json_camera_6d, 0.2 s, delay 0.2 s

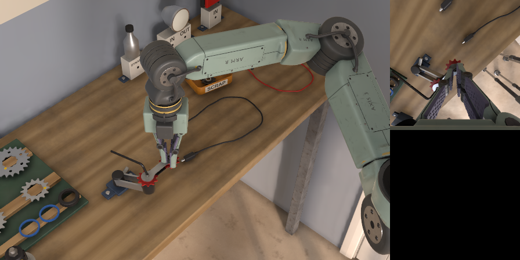R -56 53 1111, 0 69 73, 100 3 -4, 6. Camera 940, 0 -69 -72
{"arm": {"position": [-0.056, 0.053, 1.111], "rotation": [0.047, -0.725, 0.687, 0.999, 0.031, -0.035], "gripper": 0.006}}

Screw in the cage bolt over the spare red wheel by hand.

{"arm": {"position": [-0.060, 0.053, 1.113], "rotation": [0.696, -0.523, 0.493, 0.718, 0.502, -0.481], "gripper": 0.000}}
